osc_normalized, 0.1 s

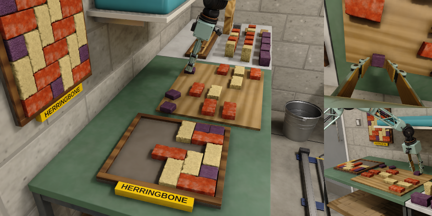R 911 -501 58, 27 1 -96, -5 100 0, 66. Base. Camera 621 846 622, 27 -81 -52, -95 -32 1

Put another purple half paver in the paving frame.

[0.000, 0.000, -0.004, 0.000, 0.000, 0.000, 0.24, 0.000, 0.000, 0.000]
